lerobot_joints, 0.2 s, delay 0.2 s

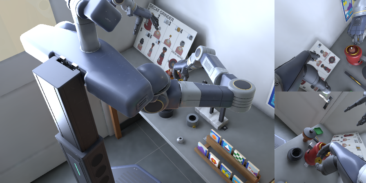R joints 43 82 -101 92 108 -52 -47, 451 -77 944, 0 -1 -100, 7 100 -1, 17, tips 15 30 124, 24 62 125, 6 63 125, -10 43 56, -22 42 51. L joints 49 68 -55 100 68 -88 3, 516 188 1094, 0 0 -100, -83 56 0, 96, tips 15 12 123, 21 -106 124, 4 -106 125, -13 -107 122, -28 -104 102. Torso joints 622. Base. Camera -432 -672 1981, 48 50 -72, 65 -75 -8
{"right_j1.pos": 43.5, "right_j2.pos": 82.2, "right_j3.pos": -101.0, "right_j4.pos": 92.2, "right_j5.pos": 107.7, "right_j6.pos": -51.6, "right_j7.pos": -46.9, "right_grip.pos": 18, "right_thumb_x.pos": 15.1, "right_thumb_y.pos": 30.3, "right_thumb_z.pos": 123.8, "right_index_x.pos": 24.0, "right_index_y.pos": 62.2, "right_index_z.pos": 125.0, "right_middle_x.pos": 6.4, "right_middle_y.pos": 63.3, "right_middle_z.pos": 125.4, "right_ring_x.pos": -10.0, "right_ring_y.pos": 43.1, "right_ring_z.pos": 55.9, "right_little_x.pos": -21.8, "right_little_y.pos": 41.5, "right_little_z.pos": 51.3, "left_j1.pos": 48.7, "left_j2.pos": 68.4, "left_j3.pos": -55.4, "left_j4.pos": 99.8, "left_j5.pos": 68.0, "left_j6.pos": -88.5, "left_j7.pos": 3.2, "left_grip.pos": 100, "left_thumb_x.pos": 15.0, "left_thumb_y.pos": 12.0, "left_thumb_z.pos": 123.1, "left_index_x.pos": 21.1, "left_index_y.pos": -105.7, "left_index_z.pos": 124.2, "left_middle_x.pos": 4.0, "left_middle_y.pos": -106.2, "left_middle_z.pos": 125.3, "left_ring_x.pos": -12.5, "left_ring_y.pos": -106.9, "left_ring_z.pos": 121.5, "left_little_x.pos": -28.1, "left_little_y.pos": -104.4, "left_little_z.pos": 102.2, "t1.pos": 622.1, "forward.pos": 0.0, "left.pos": 0.0, "turn_left.pos": 0.0}

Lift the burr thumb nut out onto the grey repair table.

{"right_j1.pos": 49.7, "right_j2.pos": 81.0, "right_j3.pos": -116.7, "right_j4.pos": 102.1, "right_j5.pos": 71.7, "right_j6.pos": -29.6, "right_j7.pos": 3.8, "right_grip.pos": 2, "right_thumb_x.pos": 16.2, "right_thumb_y.pos": 41.0, "right_thumb_z.pos": 121.0, "right_index_x.pos": 22.5, "right_index_y.pos": 56.2, "right_index_z.pos": 123.3, "right_middle_x.pos": 6.3, "right_middle_y.pos": 58.7, "right_middle_z.pos": 123.6, "right_ring_x.pos": -10.3, "right_ring_y.pos": 42.6, "right_ring_z.pos": 56.0, "right_little_x.pos": -21.1, "right_little_y.pos": 40.6, "right_little_z.pos": 52.0, "left_j1.pos": 48.6, "left_j2.pos": 68.5, "left_j3.pos": -55.4, "left_j4.pos": 99.7, "left_j5.pos": 68.0, "left_j6.pos": -88.5, "left_j7.pos": 3.2, "left_grip.pos": 100, "left_thumb_x.pos": 15.0, "left_thumb_y.pos": 12.0, "left_thumb_z.pos": 123.1, "left_index_x.pos": 21.1, "left_index_y.pos": -105.7, "left_index_z.pos": 124.2, "left_middle_x.pos": 4.0, "left_middle_y.pos": -106.2, "left_middle_z.pos": 125.3, "left_ring_x.pos": -12.5, "left_ring_y.pos": -106.9, "left_ring_z.pos": 121.5, "left_little_x.pos": -28.2, "left_little_y.pos": -104.4, "left_little_z.pos": 102.2, "t1.pos": 622.0, "forward.pos": 0.1, "left.pos": 0.0, "turn_left.pos": 0.0}
